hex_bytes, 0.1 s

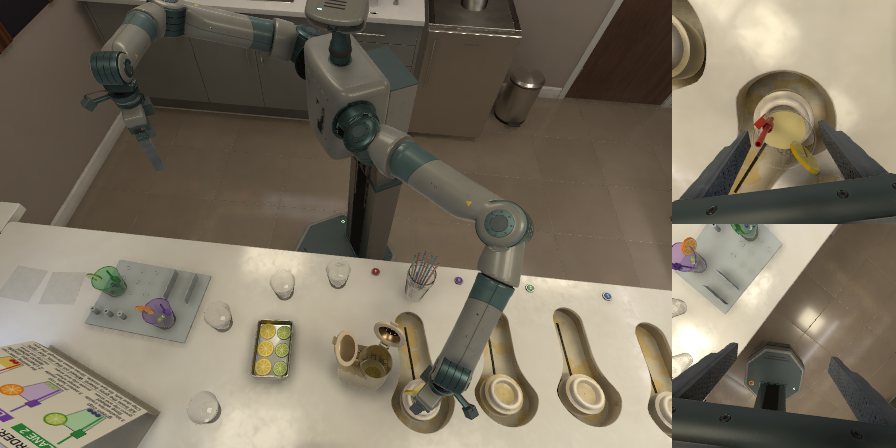R -502 806 783, 0 100 0, -40 0 92, 128. L 264 1142 197, 0 100 0, -72 0 -70, 96. Base. Camera 1202, 1 83 55, 100 -1 0

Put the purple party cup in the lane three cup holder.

8008008008008008000008018056FF8008008003FC800800800
